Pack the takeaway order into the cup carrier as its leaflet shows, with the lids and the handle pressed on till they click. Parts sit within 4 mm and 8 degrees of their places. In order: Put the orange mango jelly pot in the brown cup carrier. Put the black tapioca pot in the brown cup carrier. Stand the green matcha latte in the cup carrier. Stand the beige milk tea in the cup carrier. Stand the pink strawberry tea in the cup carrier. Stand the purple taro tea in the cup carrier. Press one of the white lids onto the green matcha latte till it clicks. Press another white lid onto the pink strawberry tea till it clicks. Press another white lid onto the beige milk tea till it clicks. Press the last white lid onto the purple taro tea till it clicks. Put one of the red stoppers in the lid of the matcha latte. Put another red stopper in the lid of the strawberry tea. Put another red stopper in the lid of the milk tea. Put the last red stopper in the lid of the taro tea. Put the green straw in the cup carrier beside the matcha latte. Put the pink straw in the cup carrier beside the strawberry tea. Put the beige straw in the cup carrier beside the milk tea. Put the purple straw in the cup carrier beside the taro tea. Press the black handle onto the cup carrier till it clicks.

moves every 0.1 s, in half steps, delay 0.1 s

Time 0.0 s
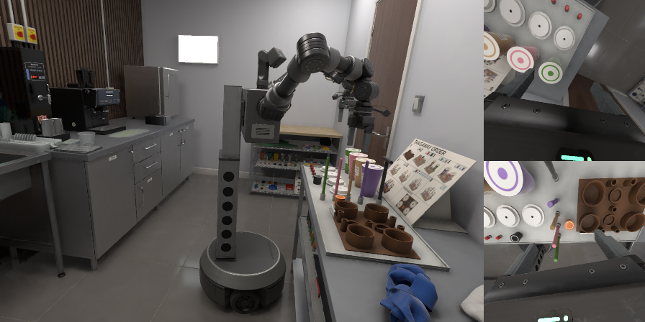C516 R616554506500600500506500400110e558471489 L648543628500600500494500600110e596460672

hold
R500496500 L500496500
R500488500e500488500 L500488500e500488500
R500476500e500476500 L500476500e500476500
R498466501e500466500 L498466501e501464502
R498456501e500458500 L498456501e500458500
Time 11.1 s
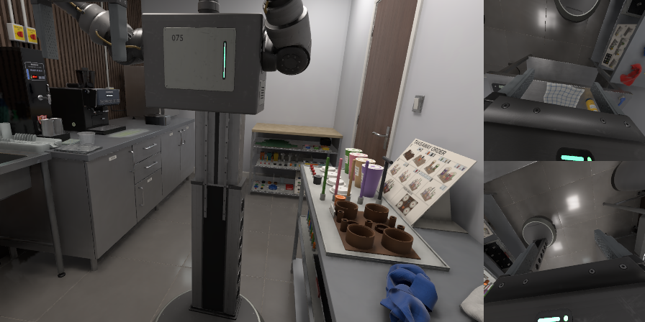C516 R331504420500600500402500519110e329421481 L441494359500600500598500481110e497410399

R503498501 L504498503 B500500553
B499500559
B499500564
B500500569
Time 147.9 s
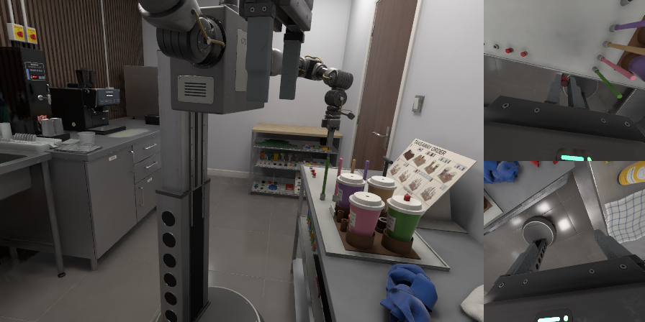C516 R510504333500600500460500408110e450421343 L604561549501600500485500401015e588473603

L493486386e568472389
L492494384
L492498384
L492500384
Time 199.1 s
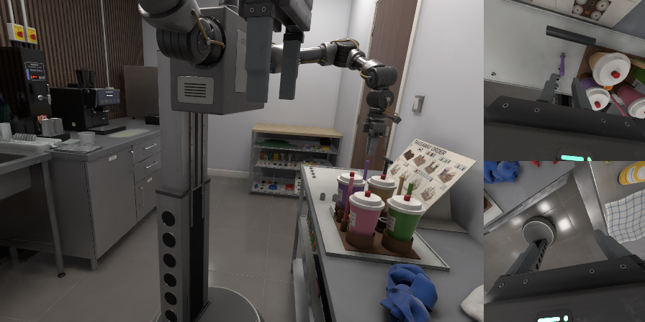C516 R509504333500600500460500408110e450421343 L632560511500600500485500401030e609460558

L500508500
hold
hold
hold
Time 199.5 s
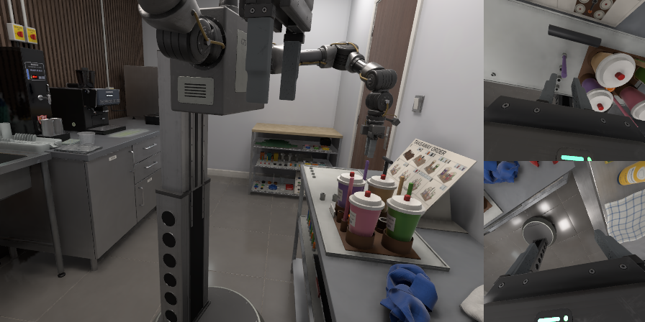C516 R510504332500600500460500408110e450421343 L632562511500600500485500401030e609463560

hold
L501520502
L500540500
L500550500
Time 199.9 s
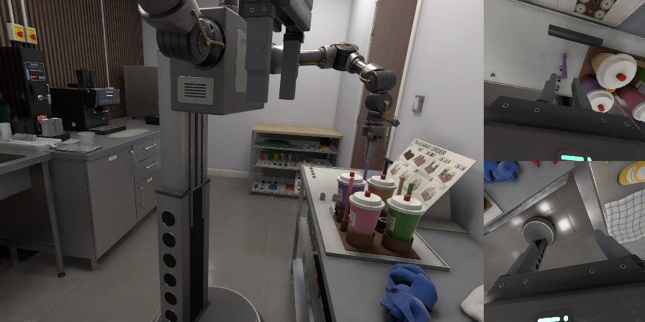C516 R509504333500600500460500408110e450421343 L632565511500600500485500401030e609463560

L502544499
L500532500
L500520500500500500477
L500510500
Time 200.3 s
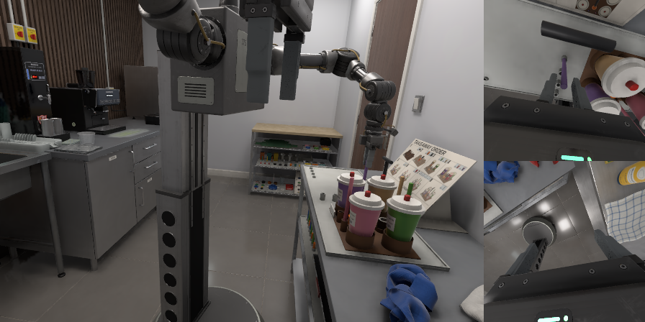C516 R510504333500600500460500408110e450421343 L632573511500600500485500401030e610469558

hold
L498502501
hold
hold
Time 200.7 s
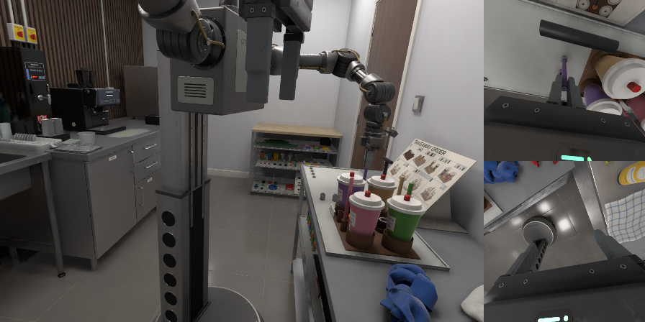C516 R509504333500600500460500408110e450421343 L632574511500600500485500401011e610470557

hold
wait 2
L500474500
L499444498
L493416490
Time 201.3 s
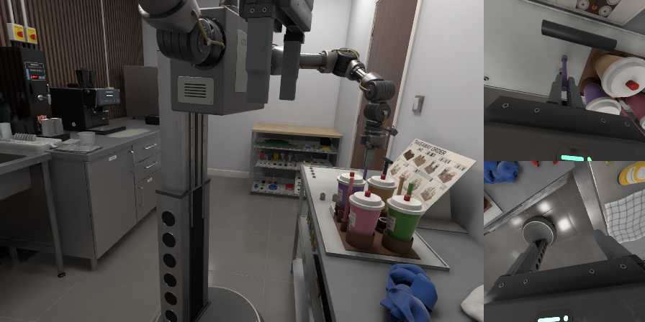C516 R510504333500600500460500408110e450421343 L632570511500600500485500401011e610469558

L483404482e491434505
L473400471500500500500
L469402462
L463406456
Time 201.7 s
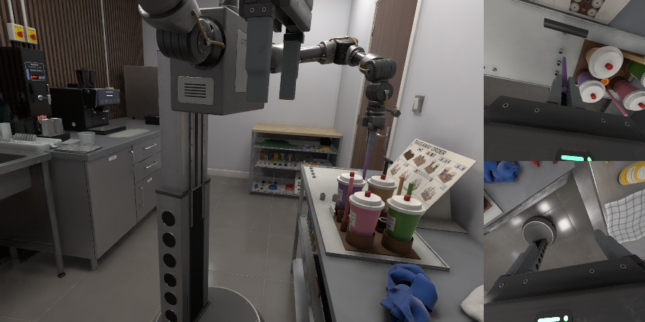C516 R509504333500600500460500408110e450421343 L628551507500600500485500401011e608457559

L459410454
L453416446e489442463
L447426440e483430452
L441442432e484436440
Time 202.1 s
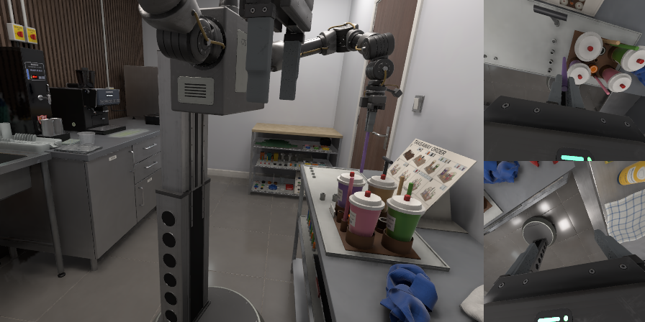C516 R510504333500600500460500408110e450421343 L619533497500600500485500401011e606446555

L434456424e488456436
L429474418e494476429
L429492418e494488421
L432512419
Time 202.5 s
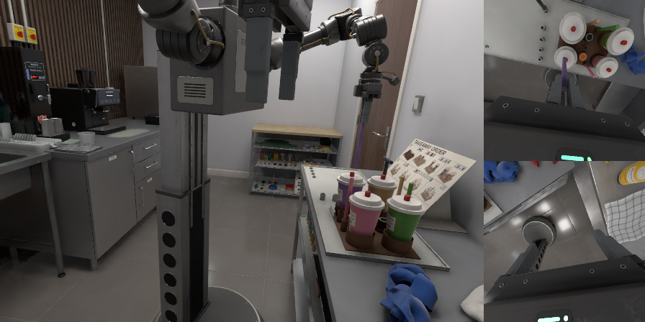C516 R509504333500600500460500408110e450421343 L606525481500600500485500401011e604436541

L435528426
L453558446
L475586470
L493602490
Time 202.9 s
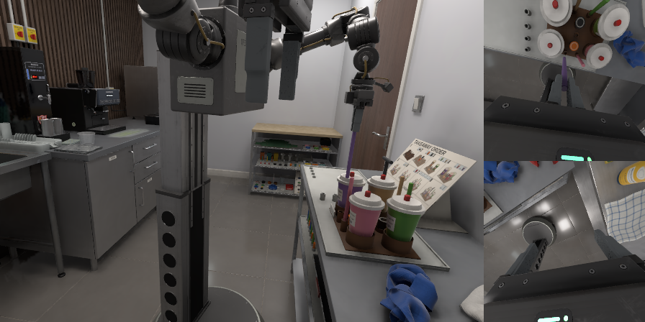C516 R509504332500600500460500408110e450421343 L594534468500600500485500401011e604439525

L500602500
L501588502
L499572503
L498548501
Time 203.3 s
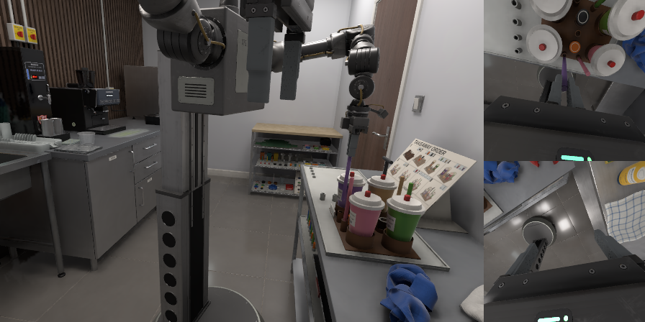C516 R510504333500600500460500408110e450422343 L594553467499600500485500401011e608454520

L498532501
L499514498
hold
hold
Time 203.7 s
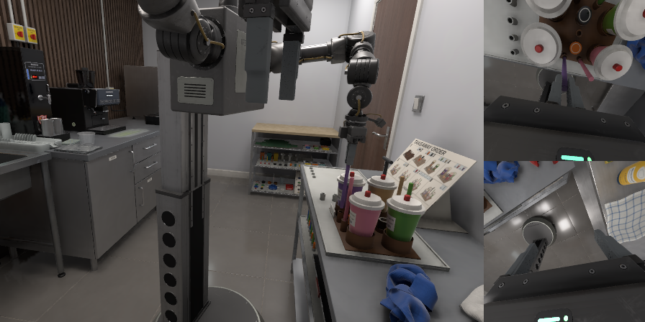C516 R509504333500600500460500408110e450422343 L594559467500600500485500401011e608460518

hold
hold
L500508500
L500516500
L501522502
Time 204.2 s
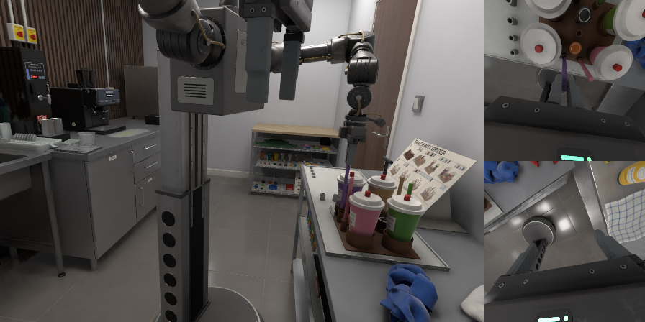C516 R509504333500600500460500408110e450422343 L594559467500600500485500401011e608460518

L501522502
L499528503
L498534501
L500536500
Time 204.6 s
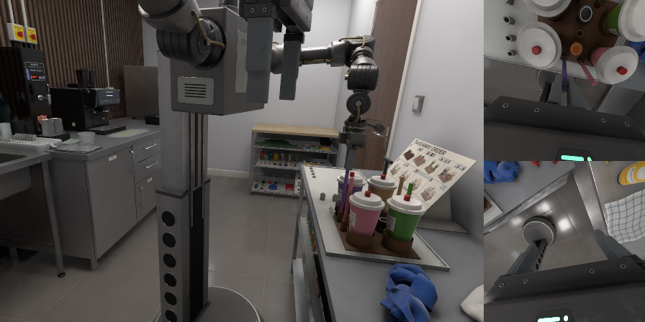C516 R510504333500600500460500408110e450422343 L594564467500600500485500401011e609464518

L500534500
L500528500
L500520500
L500510500
